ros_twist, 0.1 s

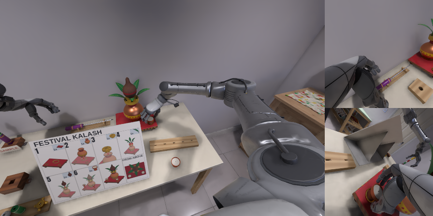R 659 -210 804, 20 16 -97, -19 97 13, 57, tips 13 14 134, 25 87 136, 7 87 136, -12 86 131. L 800 292 925, -21 -33 -92, -92 38 8, 79, tips 11 -3 134, 25 -98 136, 6 -99 135, -12 -99 131. Base. Head -26 42. Camera 132 -37 1398, 66 -33 -67, -44 -90 0

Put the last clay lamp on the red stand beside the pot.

right_twist: {linear: {x: 0.000, y: 0.000, z: 0.000}, angular: {x: 0.00, y: 0.00, z: 0.00}}
right_gripper: {position: 0.060}
right_thumb: {thumb_x: 0.000, thumb_y: 0.000, thumb_z: 0.000}
right_index: {index_x: 0.000, index_y: 0.000, index_z: 0.000}
right_middle: {middle_x: -0.010, middle_y: -0.002, middle_z: 0.000}
right_ring: {ring_x: 0.000, ring_y: 0.000, ring_z: 0.000}
left_twist: {linear: {x: 0.000, y: 0.000, z: 0.000}, angular: {x: 0.00, y: 0.00, z: 0.00}}
left_gripper: {position: 0.079}
left_thumb: {thumb_x: 0.000, thumb_y: 0.000, thumb_z: 0.000}
left_index: {index_x: 0.000, index_y: 0.000, index_z: 0.000}
left_middle: {middle_x: 0.000, middle_y: 0.000, middle_z: 0.000}
left_ring: {ring_x: 0.000, ring_y: 0.000, ring_z: 0.000}
cmd_vel: {linear: {x: 0.000, y: 0.000}, angular: {z: 0.00}}
head: {pan: 0.00, tilt: 0.00}
